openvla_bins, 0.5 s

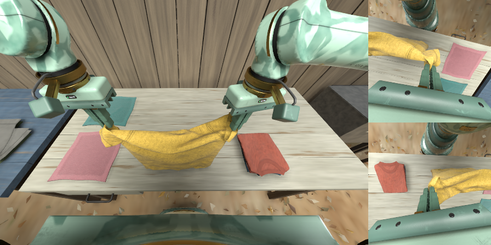R 144 7 341, -5 64 76, -96 17 -21, 3. L -208 0 329, 4 63 78, -100 3 3, 4. Base. Head 0 52. Camera 1381, 0 -61 -79

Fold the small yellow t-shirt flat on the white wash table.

128 148 86 117 118 138 0 129 147 84 116 139 118 13 128 128 128 128 128
